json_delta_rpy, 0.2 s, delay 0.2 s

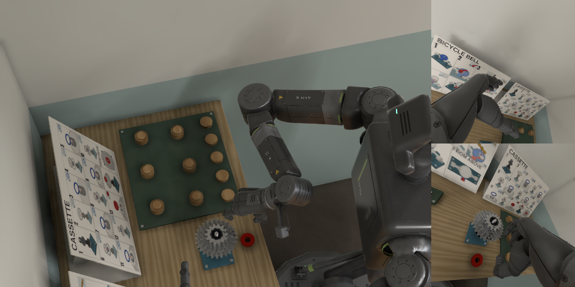R 357 -45 155, 3 -6 -100, 99 -13 3, 32, tips 16 16 108, 15 83 118, 6 43 72, -10 40 64, -22 40 58. L 554 217 414, 34 -88 -34, -80 -46 39, 96, tips 15 12 123, 21 -106 124, 4 -106 125, -13 -107 122, -28 -104 102. Base. Camera 468 662 1703, -2 -52 -85, -100 2 1

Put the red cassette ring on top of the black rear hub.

{"right": {"position": {"x": -5.5, "y": -2.4, "z": -19.4}, "rotation": {"roll": 0.9, "pitch": 0.1, "yaw": -7.6}}}
